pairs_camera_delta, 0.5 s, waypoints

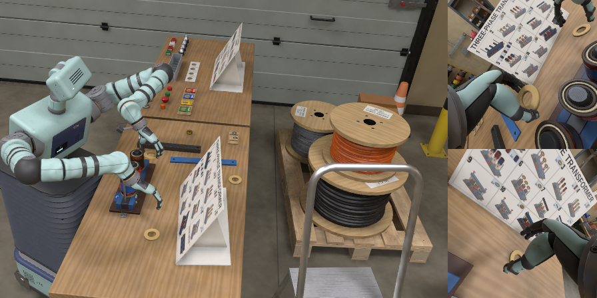R -280 201 1709, -6 81 58, 98 16 -12, 68, tips 13 -1 105, 18 79 106, 3 80 106. L -299 18 1889, -6 82 57, -93 -26 27, 53, tips 13 -7 104, 17 -73 105, 3 -71 105. Base. Camera 2085, 6 -82 -58

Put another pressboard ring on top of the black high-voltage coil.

R: position x=+16 y=+76 z=-26 rotation rx=-0.8 ry=+7.0 rz=+4.6 grip=+1 thumb thumb_x=+0 thumb_y=+0 thumb_z=+0 index index_x=+0 index_y=+0 index_z=+0 middle middle_x=+0 middle_y=+0 middle_z=+0 | L: position x=-65 y=+17 z=-47 rotation rx=+0.5 ry=-1.7 rz=-1.4 grip=-15 thumb thumb_x=+0 thumb_y=-6 thumb_z=+0 index index_x=+0 index_y=+4 index_z=+0 middle middle_x=+0 middle_y=+2 middle_z=+0 | base forward=+0 left=+1 turn_left=-0.1
